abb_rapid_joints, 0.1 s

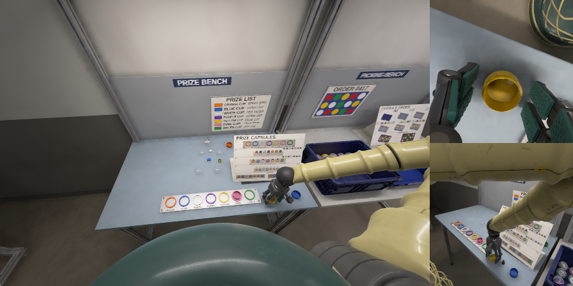R joints 118 70 16 133 61 50 -113, 415 -390 28, -1 0 -100, 0 100 0, 66. Torso joints 836. Base. Camera 130 -15 826, 69 -12 -71, -17 -99 0
MoveAbsJ [118.1,70.3,16.0,133.0,60.9,50.2,-113.1], vmax, fine, tool0;
g_MoveTo 66.0;
Set_torso [836.4];
Set_base [0.0,0.0,0.0];

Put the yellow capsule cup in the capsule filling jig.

MoveAbsJ [118.3,70.4,15.9,133.0,61.1,50.3,-113.2], vmax, fine, tool0;
g_MoveTo 44.3;
Set_base [0.1,0.0,0.0];
